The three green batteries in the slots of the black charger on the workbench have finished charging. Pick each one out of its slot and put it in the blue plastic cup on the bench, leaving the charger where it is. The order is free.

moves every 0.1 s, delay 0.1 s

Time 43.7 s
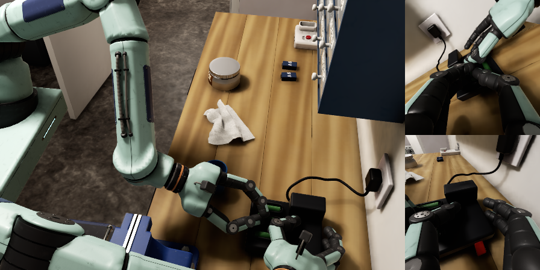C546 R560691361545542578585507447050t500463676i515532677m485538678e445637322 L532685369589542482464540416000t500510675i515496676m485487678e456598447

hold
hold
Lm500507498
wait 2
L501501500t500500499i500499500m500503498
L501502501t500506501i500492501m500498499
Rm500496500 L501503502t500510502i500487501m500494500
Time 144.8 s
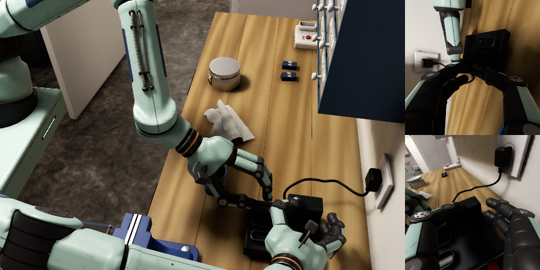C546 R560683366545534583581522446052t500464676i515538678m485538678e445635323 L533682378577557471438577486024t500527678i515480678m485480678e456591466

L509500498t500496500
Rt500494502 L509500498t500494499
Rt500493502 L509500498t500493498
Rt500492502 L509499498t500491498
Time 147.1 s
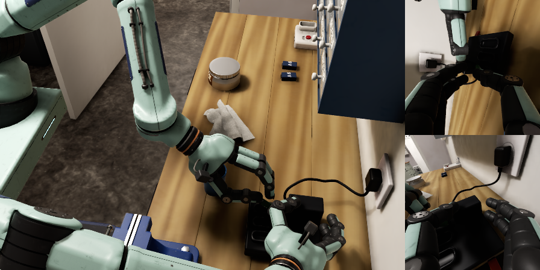C546 R560683366545535582581522446056t500460677i515538678m485538678e445634322 L533679377578556471439578486012t500514673i515480678m485480678e455590466

R499518501t500494501 Lt500514505
hold
L507503500t500502501
R500517501 L505501500t500499501
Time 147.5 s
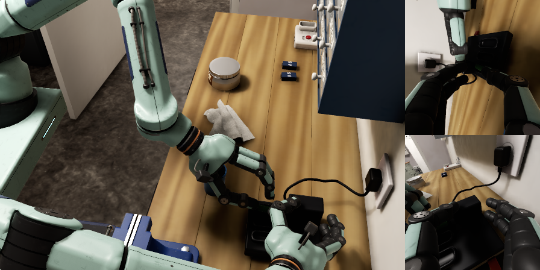C546 R560683366545534582581522446057t500459677i515538678m485538678e445634322 L533679378577557471438577486028t500531679i515480678m485480678e455590466

L503499501t500497500
R501516501 L503497500t500495500
R501515501t500497500 L503496500t500493499
R501514501 L503496500t500491498
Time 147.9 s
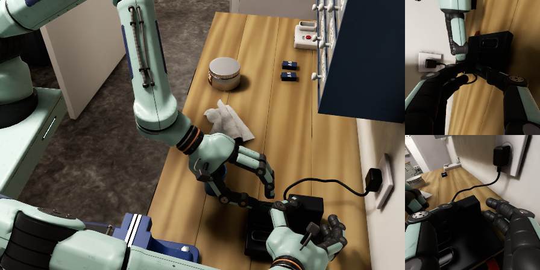C546 R560683366544535583582523447059t500457677i515538678m485538678e445635323 L533679378577557471438577486028t500530679i515480678m485480678e455589467

R501513501t500499500 L503496501t500491497
R501512501t500500501 Lt500491497
R501511501t500501500 L503499500t500494498
Rt500502500
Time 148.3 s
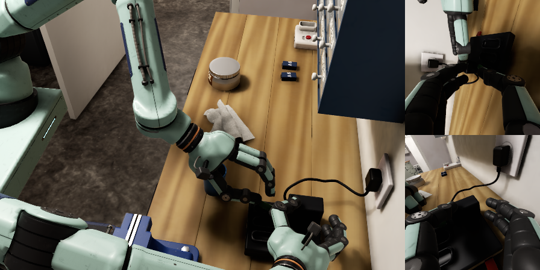C546 R561683365544535582582522447060t500456677i515538678m485538678e446636324 L533677378578556471438578486018t500521677i515480678m485480678e454588467

Rt500503500
Rt500504500 L501501500
Rt500505500 Lt500501500
Rt500505500
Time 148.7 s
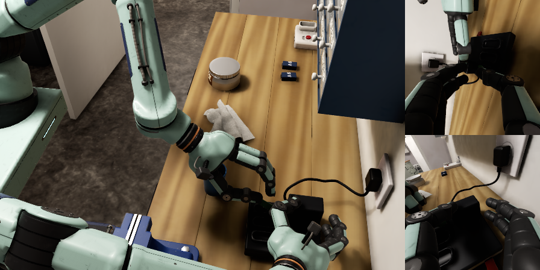C546 R561683366544536583582522447060t500456677i515538678m485538678e446636324 L534677378578556471439578486016t500519676i515480678m485480678e454588467

Rt500506500 Lt500502500
Rt500506500 Lt500502500
Rt500507500
L501502500
Rt500507500 L500504501
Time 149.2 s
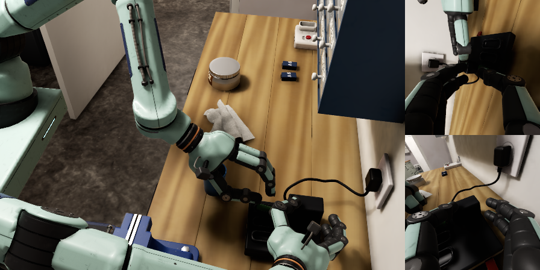C546 R560683366544536583582522447059t500457677i515538678m485538678e446636324 L534677378578556471439578486019t500521676i515480678m485480678e454588467

Rt500508499 L499505501
L499506500t500501500
Rt500509499 L499506500
L500505500
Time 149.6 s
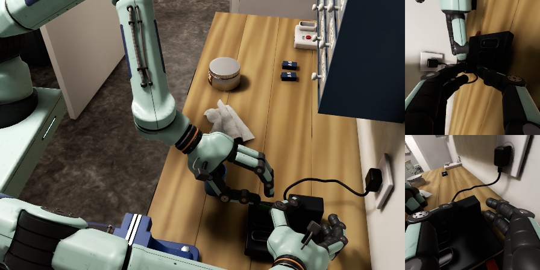C546 R560683366543535583582522447058t500458677i515538678m485538678e446636324 L533678378578556471439578486019t500522676i515480678m485480678e455589467

Rt500509499 L500504500
R502512500 L500504500
Rt500509499 L500503500
Rt500510499 L500503500
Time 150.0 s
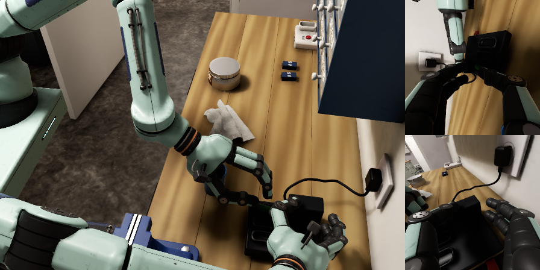C546 R560683366543535583582522448057t500458677i515538678m485538678e446636324 L532680378578556471439578486020t500522676i515480678m485480678e455590467

L499503500
Rt500510498 L499503500
L499502501
Rt500510498 L498501501
